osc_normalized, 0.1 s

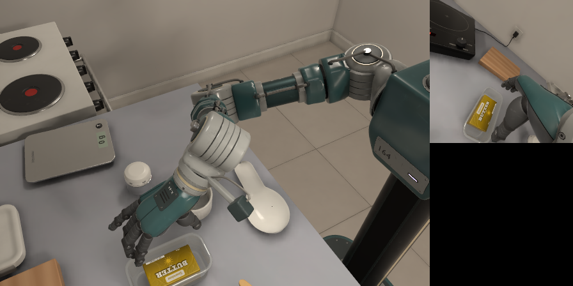R 596 -42 152, 1 0 -100, 100 -2 1, 96, tips 2 -13 121, 21 103 125, 4 105 125, -13 105 121, -39 123 85. Camera 672 272 747, -32 -60 -73, -88 47 0

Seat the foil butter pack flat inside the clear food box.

[-0.006, 0.002, 0.033, 0.000, 0.000, 0.000, -1.00, 0.000, 0.000, 0.000, 0.000, 0.000, 0.000, 0.000, 0.000, 0.000, 0.000, 0.000, 0.000, 0.000, 0.000, 0.000]
